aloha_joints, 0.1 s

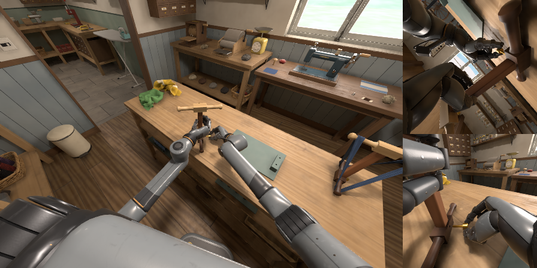R joints 34 5 -44 64 23 -25 56, 656 124 18, 5 67 -74, 99 7 13, 2, tips 17 32 123, 24 57 125, 6 45 63, -14 43 56. L joints -4 16 -17 98 -72 -2 -6, 625 182 151, 93 37 2, -38 93 4, 18, tips 16 -29 123, 25 -63 125, 6 -63 125, -14 -62 120. Torso joints 717. Camera 124 23 631, 64 20 -74, 29 -96 0
[-0.065, 0.283, -0.293, 1.708, -1.260, -0.038, -0.098, 0.18, 0.016, -0.029, 0.123, 0.025, -0.063, 0.125, 0.006, -0.063, 0.125, -0.014, -0.062, 0.120, 0.596, 0.094, -0.769, 1.119, 0.399, -0.443, 0.977, 0.03, 0.017, 0.032, 0.123, 0.024, 0.057, 0.125, 0.006, 0.045, 0.063, -0.014, 0.043, 0.056, 0.717]

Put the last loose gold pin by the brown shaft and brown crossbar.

[-0.067, 0.279, -0.293, 1.703, -1.262, -0.037, -0.099, 0.03, 0.019, -0.062, 0.109, 0.023, -0.043, 0.117, 0.006, -0.054, 0.121, -0.014, -0.055, 0.118, 0.597, 0.090, -0.768, 1.117, 0.396, -0.445, 0.979, 0.00, 0.019, 0.041, 0.121, 0.024, 0.050, 0.122, 0.006, 0.045, 0.063, -0.013, 0.043, 0.056, 0.717]
